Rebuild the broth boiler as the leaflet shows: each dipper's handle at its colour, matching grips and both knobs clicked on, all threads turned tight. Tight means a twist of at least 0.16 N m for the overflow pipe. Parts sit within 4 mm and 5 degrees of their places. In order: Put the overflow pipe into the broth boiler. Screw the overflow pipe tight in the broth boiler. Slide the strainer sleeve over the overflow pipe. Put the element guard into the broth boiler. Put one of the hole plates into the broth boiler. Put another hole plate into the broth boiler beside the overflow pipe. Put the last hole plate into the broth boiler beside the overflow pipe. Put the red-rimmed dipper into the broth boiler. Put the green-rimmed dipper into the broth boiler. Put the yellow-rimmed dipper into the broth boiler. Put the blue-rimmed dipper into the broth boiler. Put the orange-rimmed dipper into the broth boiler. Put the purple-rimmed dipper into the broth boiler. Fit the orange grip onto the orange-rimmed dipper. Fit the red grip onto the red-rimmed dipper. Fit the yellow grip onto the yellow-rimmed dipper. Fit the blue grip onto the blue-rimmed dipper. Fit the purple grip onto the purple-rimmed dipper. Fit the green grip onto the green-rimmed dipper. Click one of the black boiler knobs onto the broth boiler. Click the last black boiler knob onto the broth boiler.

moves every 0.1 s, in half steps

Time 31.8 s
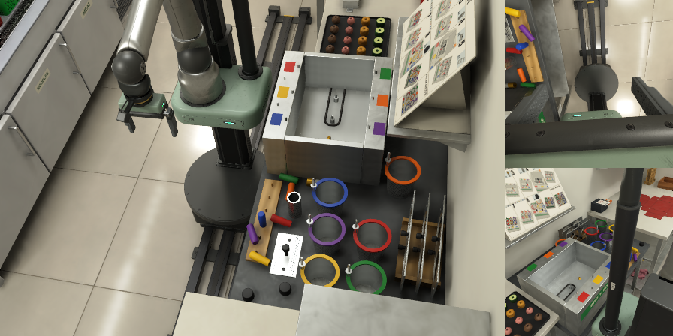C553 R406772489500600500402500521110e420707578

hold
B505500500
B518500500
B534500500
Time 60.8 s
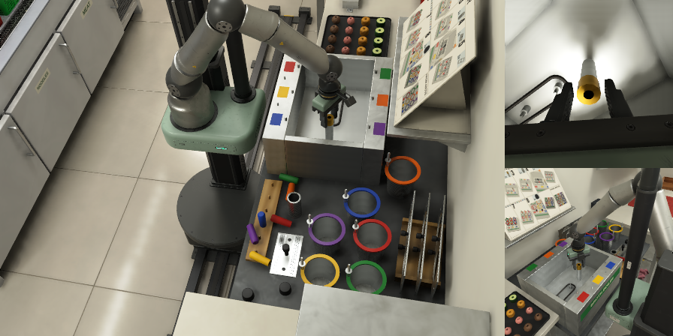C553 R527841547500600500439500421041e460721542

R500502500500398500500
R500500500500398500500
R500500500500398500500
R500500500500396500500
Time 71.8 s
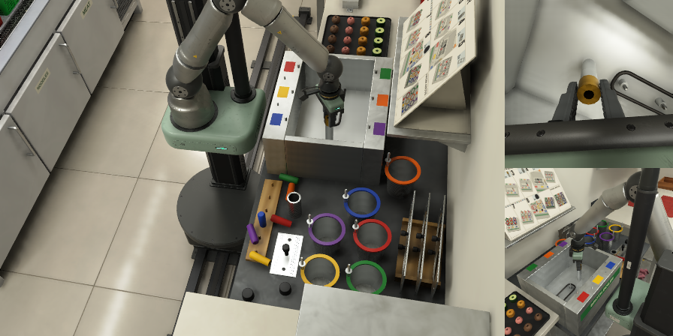C553 R527841547500600500465500594028e463719558

hold
hold
hold
R500494500
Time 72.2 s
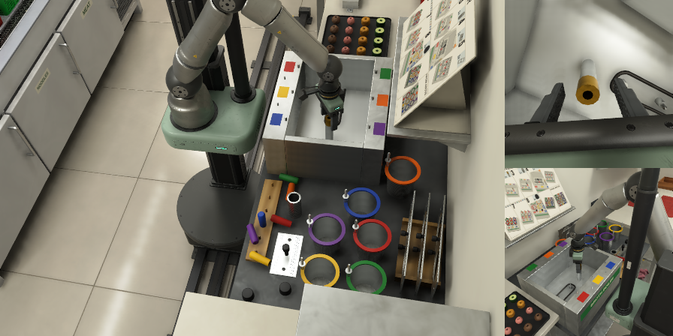C553 R527841547500600500466500594064e463719559

R501466499
R499434496
R492408480
R483400460500498500500
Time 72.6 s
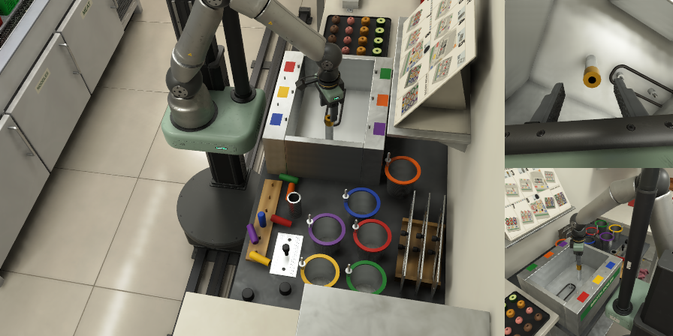C553 R526825544500600500466500594064e455715559

R468426428500486500500
R455464404501470501500
R448498391501454501500
R445518388500442500500
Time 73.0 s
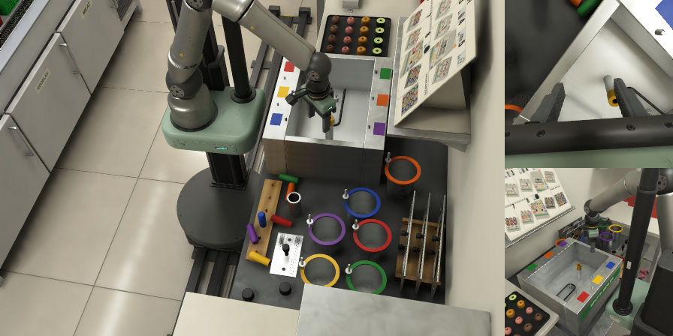C553 R516819523500600501442500582064e446712555

R445526388499432501500
R445528388499428501500
R445528391500432500500
R446532392500438500500
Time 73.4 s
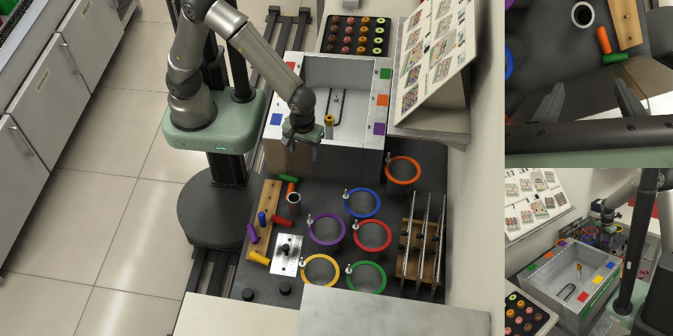C553 R503825499500600501410500543064e445713545

R453548405500450500500
R460564421499464499500
R472570443497482500500
R482568467499494501500
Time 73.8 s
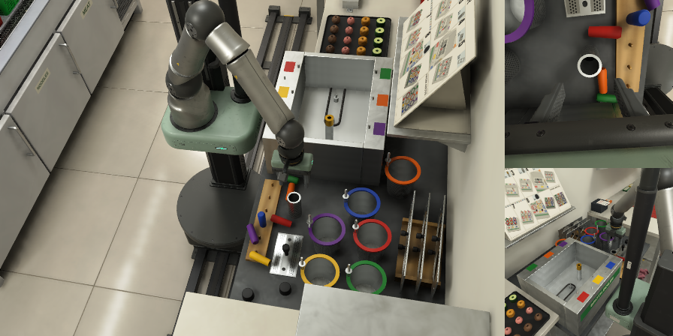C553 R496839484500600500402500522064e448718532

R492554486
R494538494
R499518499
hold
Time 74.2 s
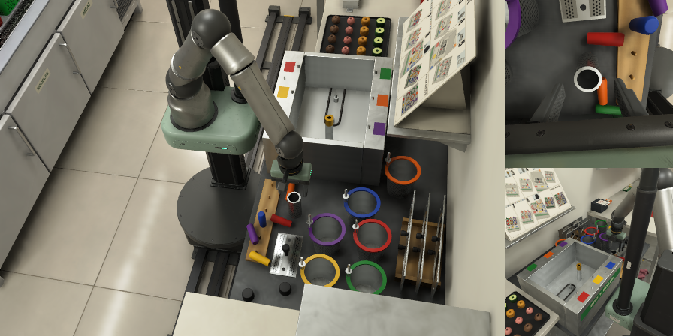C553 R495846482500600500402500521064e451722527

hold
hold
R500522500
R500544500
R500550500
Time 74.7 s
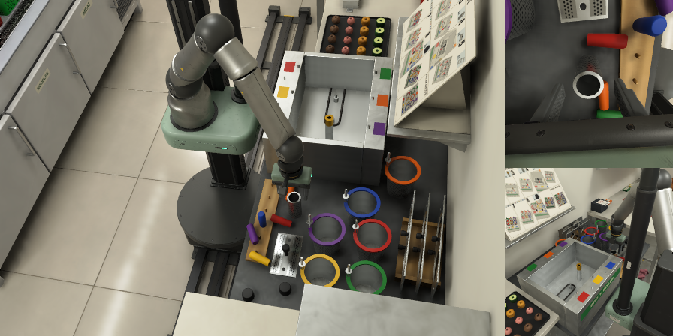C553 R495852482500600500402500521064e453724525

R500542500
R500534500
R501526501
R501514501
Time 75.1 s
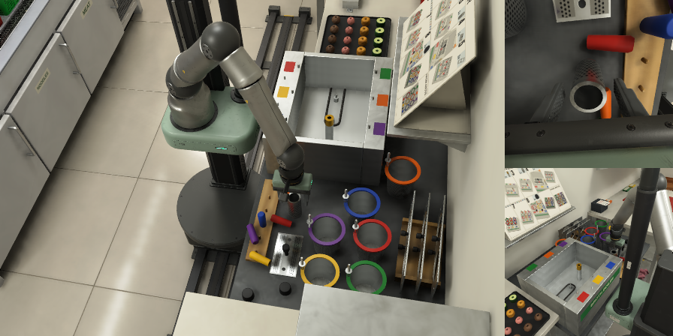C553 R495859483500600500402500521064e456728522

R500504500
hold
hold
R500500500500500500460
R500500500500500500460
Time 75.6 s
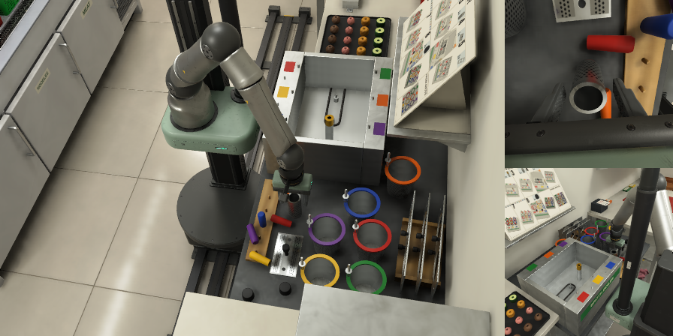C553 R495859482500600500402500521046e456728522

R500500500500500500460
R500500500500500500490
R500494500500500500490
R500468500500500500490
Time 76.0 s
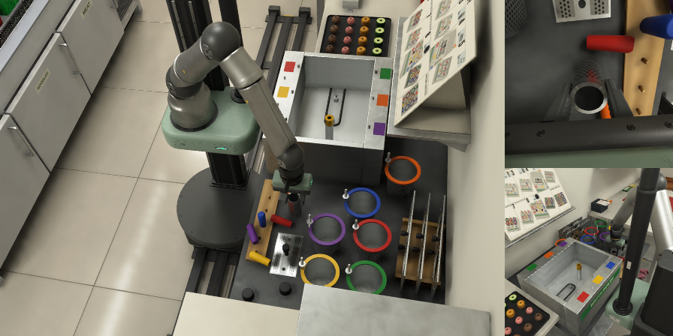C553 R495858482500600500402500521041e456728522

R500436500
R501404501
R501384501
R503376508
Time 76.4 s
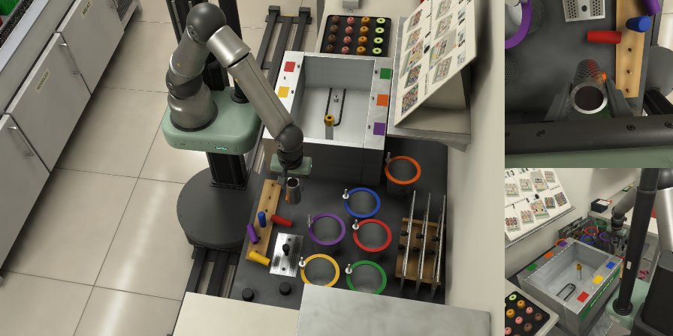C553 R495836483500600500402500521041e448719530

R508378520
R520388540
R530402561
R541426583
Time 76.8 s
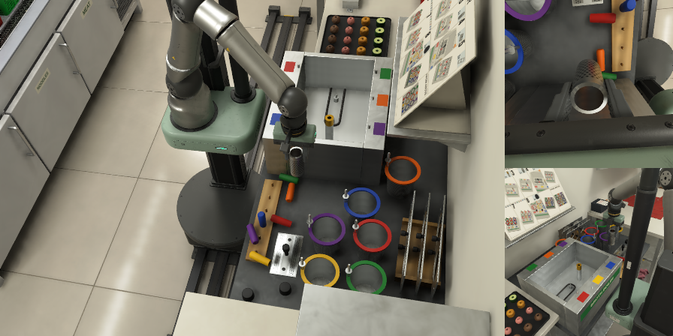C553 R500812493500600500402500521041e439712543

R549450600
R555474609
R555490612
R557498613
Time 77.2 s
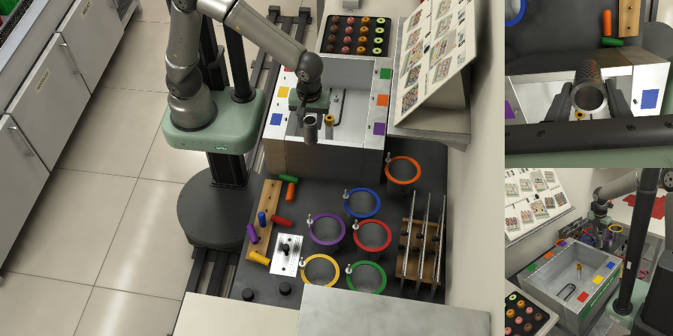C553 R512807517500600500402500521041e438710551

R557500613
R555502612
R552506606
R542524588
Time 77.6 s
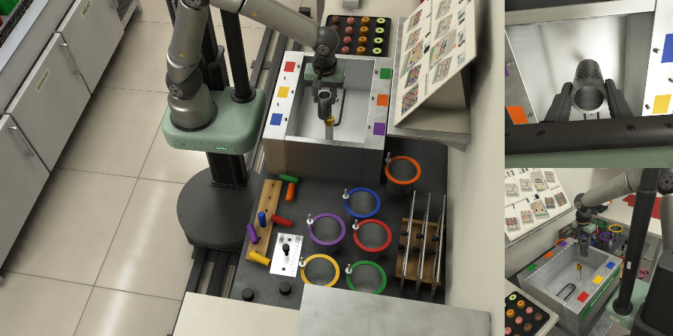C553 R524808541499600500402500521041e443711555

R530544561
R517546531
R506536511
R500518503
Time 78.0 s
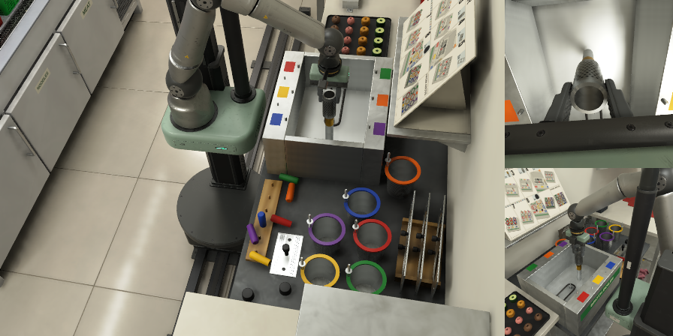C553 R527817547500600500402500521041e449713555

R500506500
hold
hold
R500514497
R500528497
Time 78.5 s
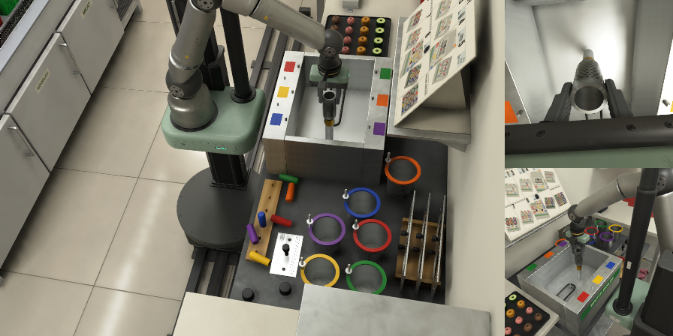C553 R527819547500600500402500521041e450713555

R501538499
R500544500
R500556500
R500566500
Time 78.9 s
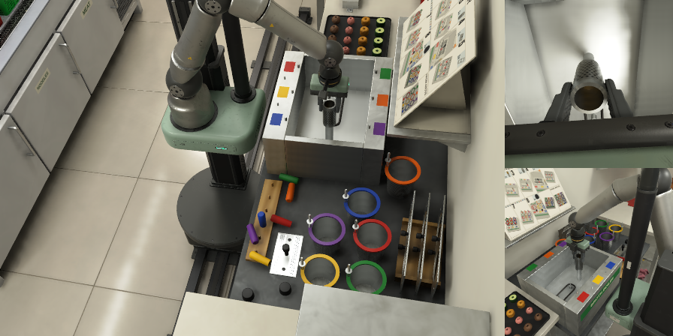C553 R527829547500600500402500521041e455716553

R500570500
R501568501
R500558500
R500546500
